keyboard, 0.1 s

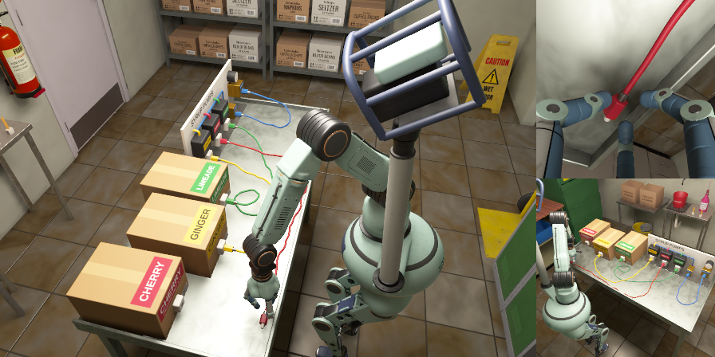R -12 1110 599, 5 99 -11, 98 -7 -18, 34, tips 0 -25 146, 22 13 146, -22 13 147. Base. Camera 1154, 0 69 72, 100 0 0

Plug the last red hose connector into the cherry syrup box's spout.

> d1 f4 w5 i1 l2 z4 thumb 0 -2 0 index 2 1 0 middle -2 1 0
